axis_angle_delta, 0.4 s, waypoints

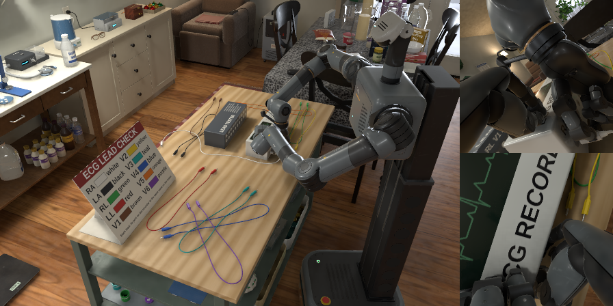R 401 -255 29, 37 55 -75, -57 -50 -65, 0, tips 11 37 106, 25 54 110, 6 45 64, -14 44 56. L 447 -272 97, -3 -56 -83, 2 83 -56, 0, tips 16 -47 121, 24 -54 126, 6 -52 125, -13 -48 121. Base. Camera 556 1326 1129, 3 -82 -57, -100 -3 0

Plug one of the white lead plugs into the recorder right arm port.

right position: 0.5 -0.2 0.0; rotation: -0.38 -0.83 -0.41 1.2; thumb: 0.9 1.5 -0.8; index: -0.1 -1.7 -1.3; middle: 0.0 0.0 0.0; ring: 0.0 0.0 0.0
left position: 0.0 -0.1 -1.4; rotation: 0.87 0.46 -0.18 1.2; thumb: 0.1 0.1 0.1; index: -0.1 0.9 -0.3; middle: 0.0 0.5 -0.2; ring: 0.0 0.0 0.0
base: 0.0 0.0 0.0
